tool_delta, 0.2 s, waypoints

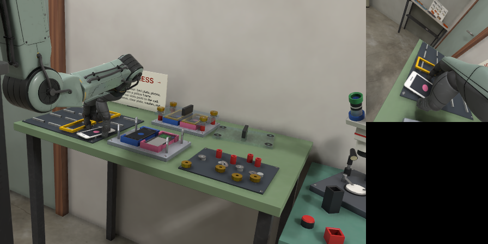R -261 413 1112, -1 100 0, -78 -1 63, 41, tips 19 15 149, 19 97 150, 8 52 89, -14 48 79. Camera 431, 3 31 95, 100 -8 0

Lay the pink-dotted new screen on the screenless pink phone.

R500500500500500500495t500505500i500495500m500500500r500500500
